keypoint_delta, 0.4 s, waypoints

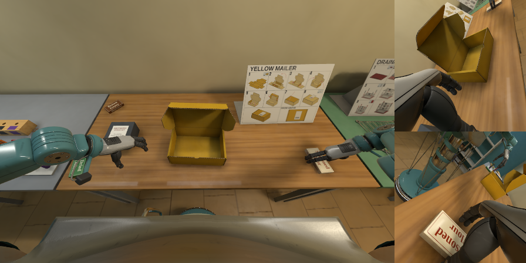R 565 572 243, -1 100 8, -100 0 -7, 85, tips 15 -3 125, 21 97 125, 4 97 126. L -242 460 210, 0 100 -1, -70 0 -71, 85, tips 15 4 124, 21 -97 125, 5 -97 125. Base. Head 0 55. Camera 593, 0 82 58, 100 0 0

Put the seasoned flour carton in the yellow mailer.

R500504500490501500511501500t500505500i501492500m500494500 L500500500498500498504498504t500500500i500500500m500500500 B500500500
